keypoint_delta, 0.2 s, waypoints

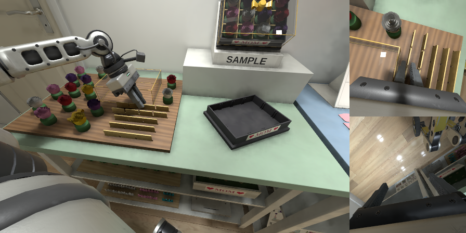R 401 253 -122, 0 100 0, -85 0 53, 110. L -120 304 403, 42 91 -6, -15 0 -99, 13. Base. Head 32 42. Camera 346, 0 68 74, 100 0 0

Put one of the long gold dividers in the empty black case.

R500500501 L500508498501500504499500504 B500500500 E499500
